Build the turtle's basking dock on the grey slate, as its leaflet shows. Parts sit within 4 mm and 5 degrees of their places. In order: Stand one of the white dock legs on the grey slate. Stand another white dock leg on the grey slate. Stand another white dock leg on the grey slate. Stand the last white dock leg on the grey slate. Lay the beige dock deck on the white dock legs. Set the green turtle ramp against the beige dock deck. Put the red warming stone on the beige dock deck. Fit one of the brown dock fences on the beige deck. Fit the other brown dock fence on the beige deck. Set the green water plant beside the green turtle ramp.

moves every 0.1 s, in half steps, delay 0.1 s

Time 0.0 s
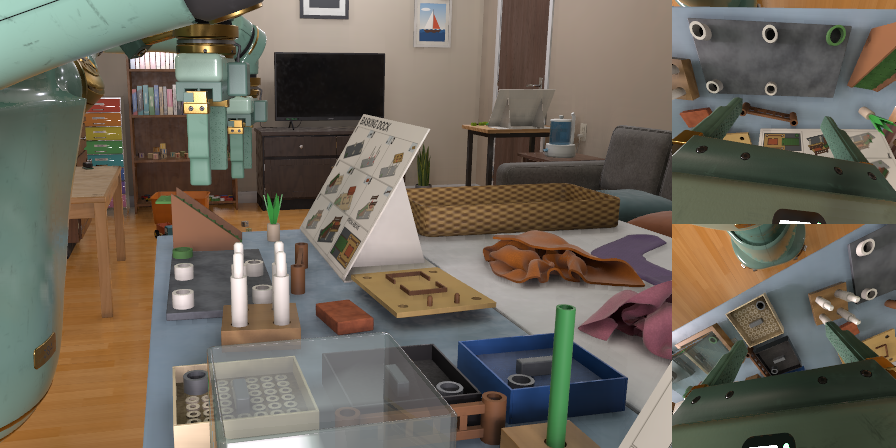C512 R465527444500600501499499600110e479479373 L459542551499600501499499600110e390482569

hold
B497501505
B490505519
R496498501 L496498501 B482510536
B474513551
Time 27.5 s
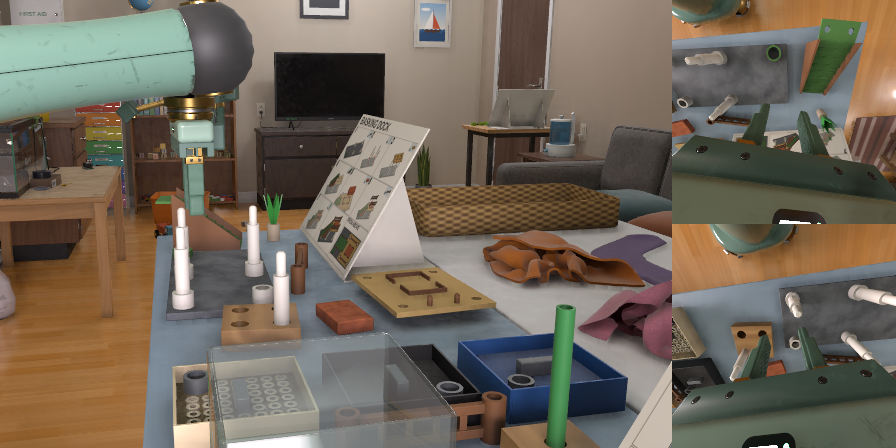C512 R451548495501600502468499595040e469494424 L443534583501600500507500600040e375505585

R597518429
R593522433498500500500
R586520437e514514440
R565514451
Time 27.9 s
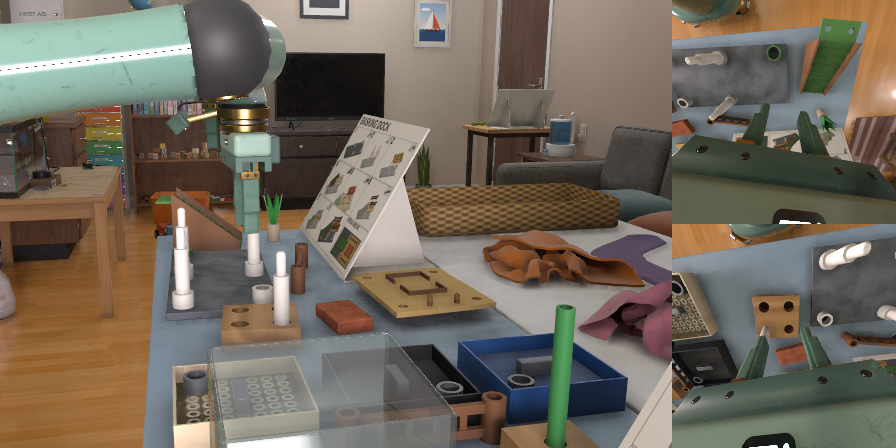C512 R472551480500600502468498595046e474494407 L443534583501600500507500600040e375505585

R543508468
R519504485
hold
hold
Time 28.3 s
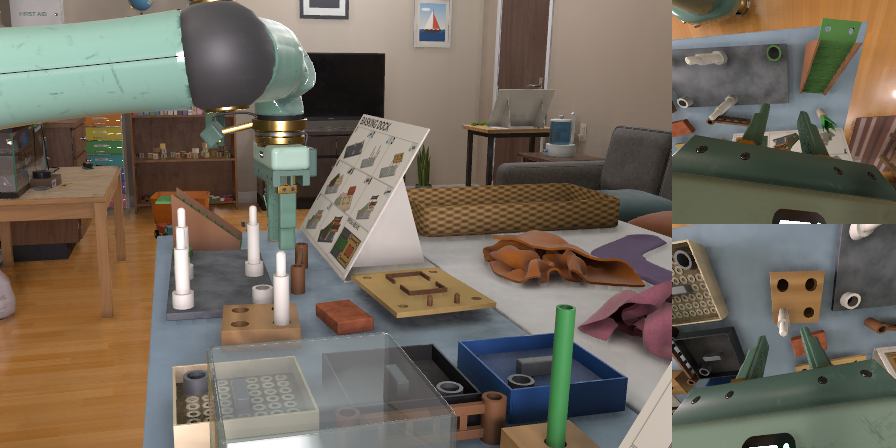C512 R482553472500600502468499595046e476496400 L443534583501600500507500600040e375505585

hold
R498518500
R498542500
R498564500
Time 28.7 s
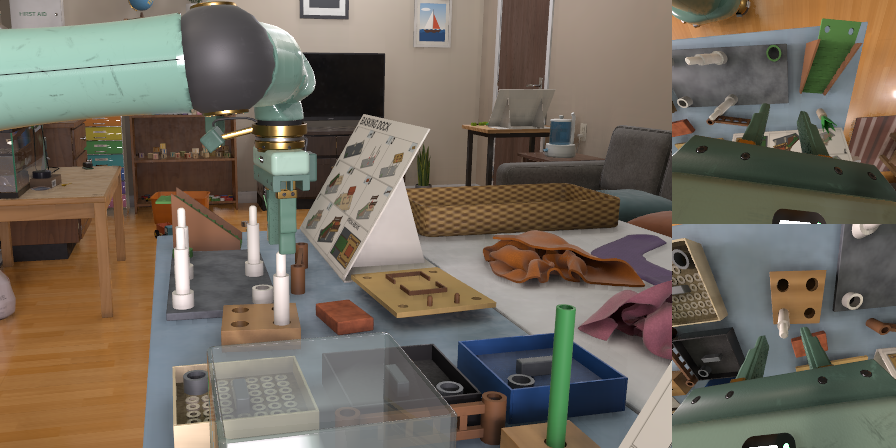C512 R482556472501600501468499595046e476497400 L443534583501600500507500600040e375505585

R500572500500500500500
R500560500
R500540500
R498520500
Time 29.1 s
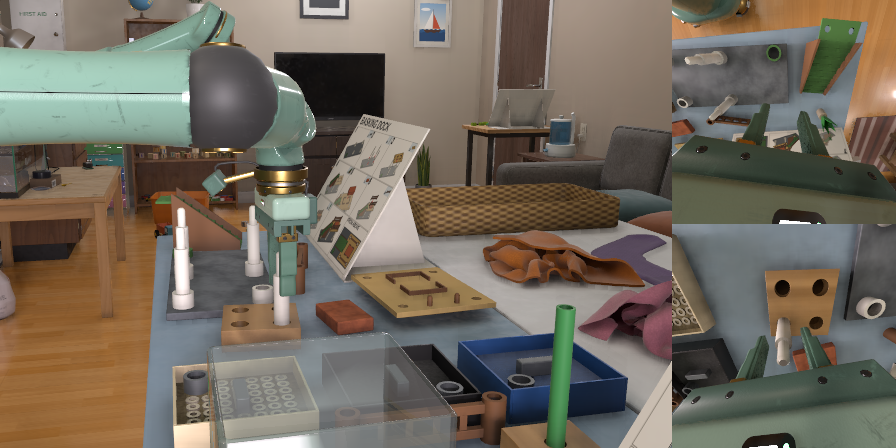C512 R482570473500600501469499595046e476505401 L443535583501600500507500600040e375505585

hold
hold
R500498498
R500498498500500500460
R500498500500500500460
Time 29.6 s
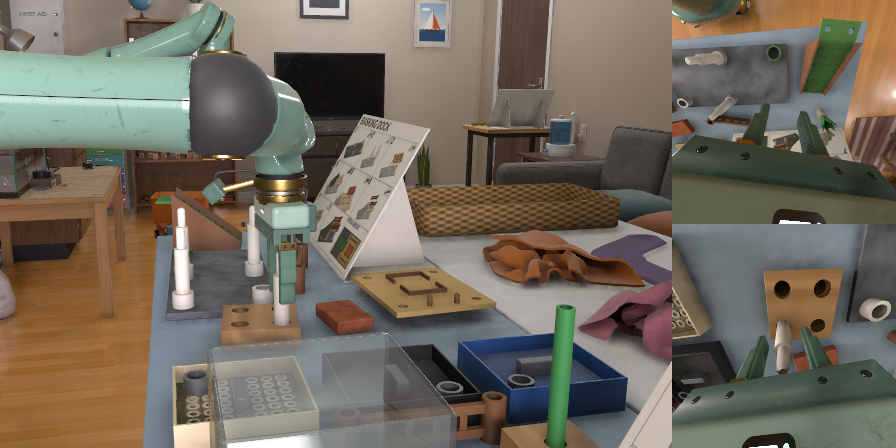C512 R482572473500600501469499595046e476507401 L443534583501600500507500600040e375505585

R498498500500500500469
R498500500
hold
hold
R500478500
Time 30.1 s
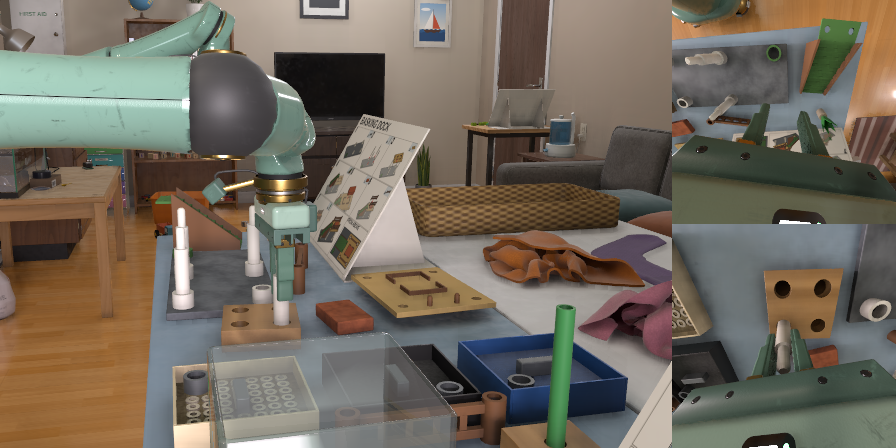C512 R482572473500600501469499595020e476506401 L443534583501600500507500600040e375505585

R500454500
R498434500
R498430498
R500454498
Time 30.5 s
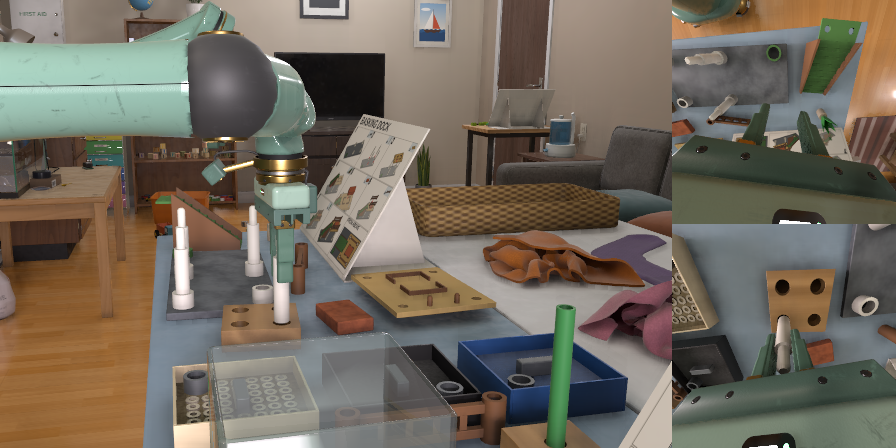C512 R482563473500600501468499595020e476501401 L443535583501600500507500600040e375505585

R500484500
hold
R498498500
R498498502
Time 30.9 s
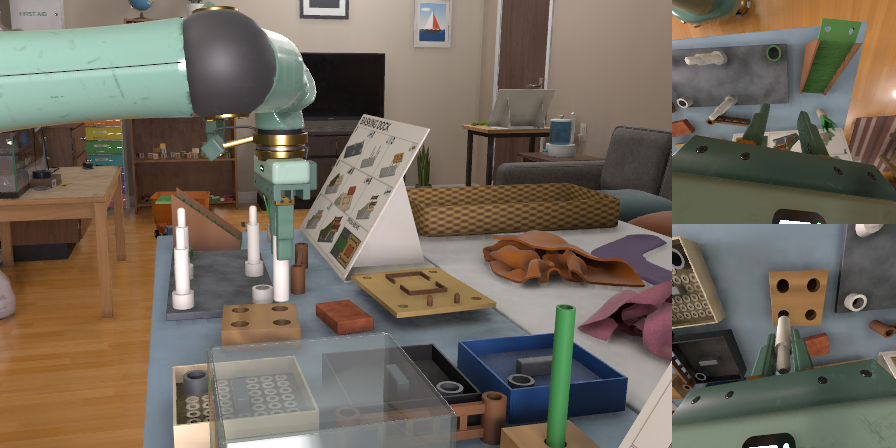C512 R482558473500600501468499595020e476498401 L443535583501600500507500600040e375505585

R492500521
R485504544
R477506577e486514573
R468510602
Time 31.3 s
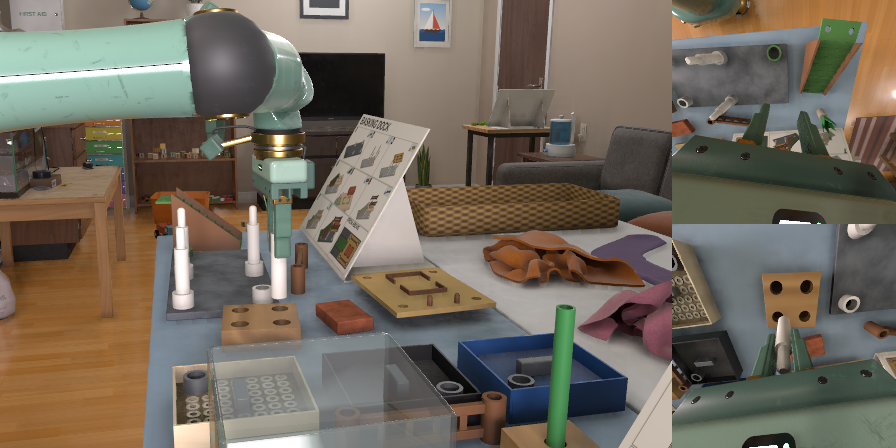C512 R481558477500600501468499595020e475498405 L443534583501600500507500600040e375505585

R464512613
R464510609
R473508586
R481504557
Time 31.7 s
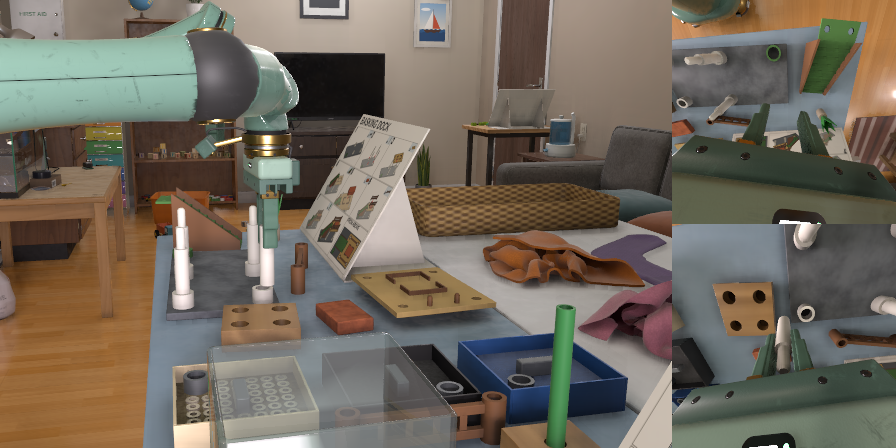C512 R474560500499600500469500595020e468501428 L443535583501600500507500600040e375505585

R491502527
R497500507
hold
R500498500
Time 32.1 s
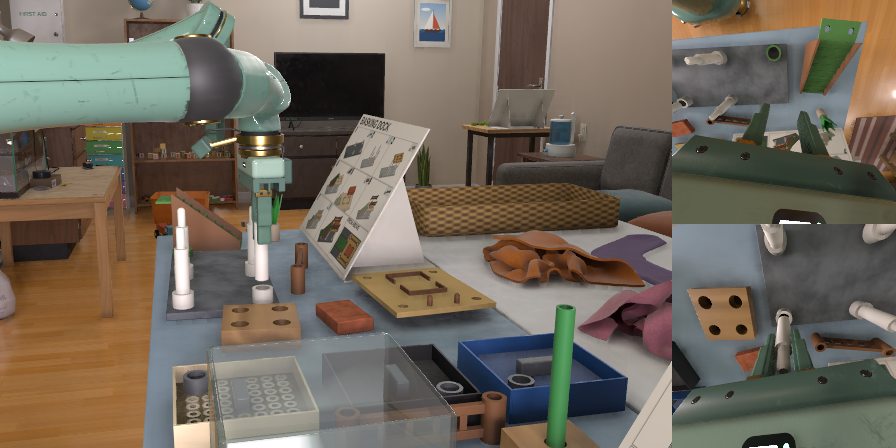C512 R472561508500600501468499595020e464502436 L443534583501600500507500600040e375505585

hold
hold
R500506498
R500514500
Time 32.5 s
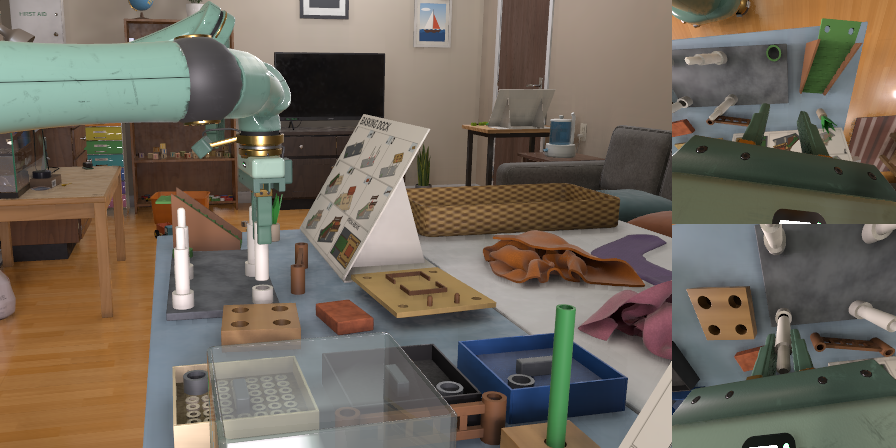C512 R472561508500600501468499595020e464502436 L443535583501600500507500600040e375505585

R500516500
R498516500498500498500
R498518498
R498522500
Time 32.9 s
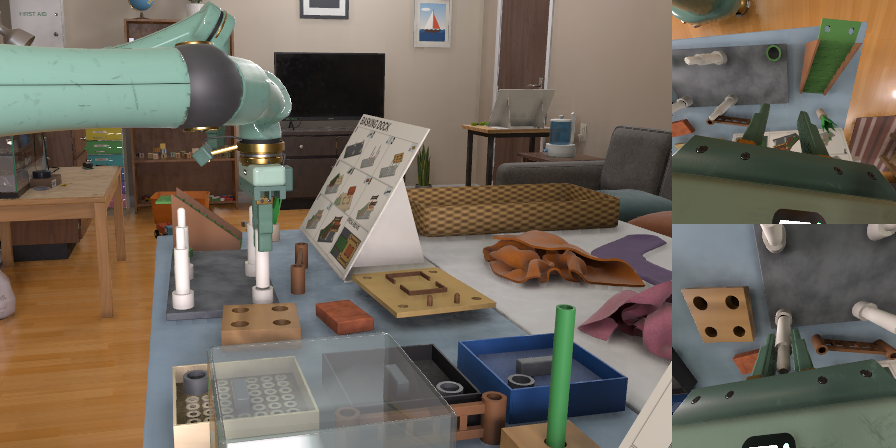C512 R472565508500600500469500595020e464503436 L443535583501600500507500600040e375505585

R500522500
R500520500
R498512500
hold
